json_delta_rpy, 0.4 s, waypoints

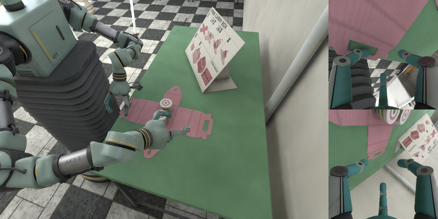R 626 -275 941, 50 66 -56, 34 45 83, 76, tips 0 -46 146, 40 22 146, -40 23 146. L 352 -122 832, -9 -41 -91, 75 -62 21, 75, tips 0 47 147, 39 -21 146, -40 -23 147. Base. Camera 657 -609 1438, -12 64 -76, 99 12 -6

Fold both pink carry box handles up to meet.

{"right": {"position": {"x": -0.1, "y": 0.4, "z": 0.2}, "thumb": {"thumb_x": 0.0, "thumb_y": -0.2, "thumb_z": 0.0}, "index": {"index_x": 0.3, "index_y": 0.2, "index_z": 0.0}, "middle": {"middle_x": -0.3, "middle_y": 0.2, "middle_z": 0.0}}, "left": {"position": {"x": -25.0, "y": 5.3, "z": -8.5}, "rotation": {"roll": -0.1, "pitch": 0.2, "yaw": 0.0}, "grip": 0.55, "thumb": {"thumb_x": 0.0, "thumb_y": 0.2, "thumb_z": 0.5}, "index": {"index_x": 2.4, "index_y": -5.0, "index_z": 1.0}, "middle": {"middle_x": -0.2, "middle_y": 0.0, "middle_z": -0.1}}}
